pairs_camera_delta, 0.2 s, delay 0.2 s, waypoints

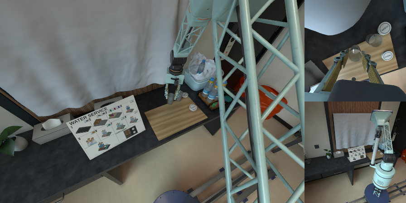R 153 -44 965, 0 65 76, 99 10 -8, 52. Base. Camera 819, 0 -65 -76

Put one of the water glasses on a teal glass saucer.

position x=+37 y=-58 z=-63 rotation rx=-0.1 ry=+0.0 rz=+0.0 grip=-3 | base forward=+0 left=+0 turn_left=+0.1
